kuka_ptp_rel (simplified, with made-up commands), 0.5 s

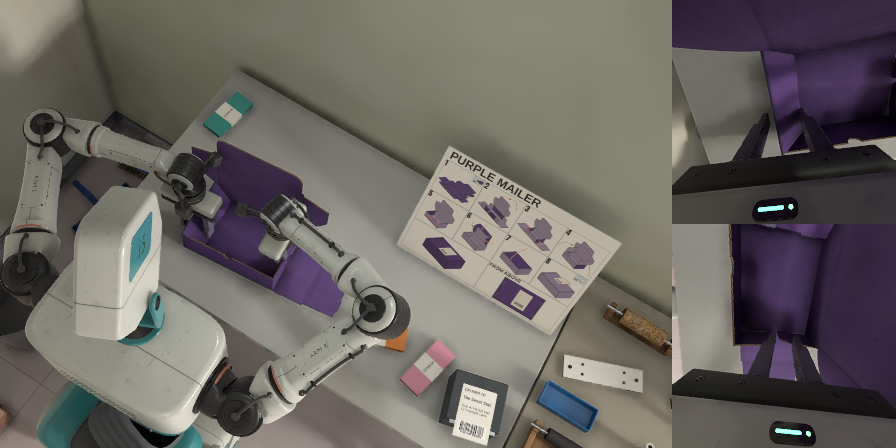R joints 125 30 -117 113 106 -69 -16, 430 -109 76, 17 0 -99, 98 3 17, 31. L joints 94 34 -87 115 -84 92 84, 380 101 43, -1 -2 -100, 5 -100 2, 54. Torso joints 217. Base. Camera -180 -405 1686, 40 13 -91, 49 -87 9

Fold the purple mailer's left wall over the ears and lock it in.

R: PTP_REL {A1 0.56, A2 0.16, A3 0.55, A4 0.00, A5 0.63, A6 -0.70, A7 -0.18}
R: GRIP(32.1)
L: PTP_REL {A1 -0.37, A2 1.00, A3 -0.58, A4 0.94, A5 -0.91, A6 0.06, A7 -0.12}
L: GRIP(10.3)
